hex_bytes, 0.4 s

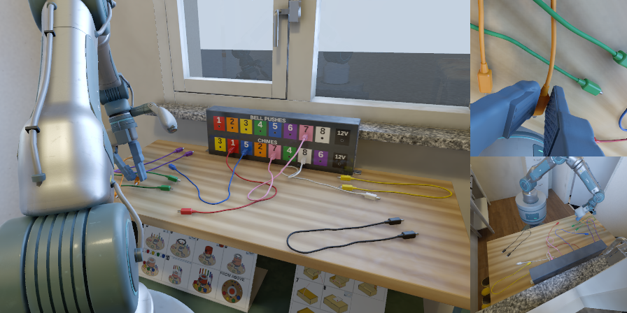R -274 415 818, 24 93 -27, 97 -23 9, 11. Base. Camera 460, -1 40 91, 100 3 0

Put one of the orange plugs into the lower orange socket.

83F9A977787D79E968EFE800800800
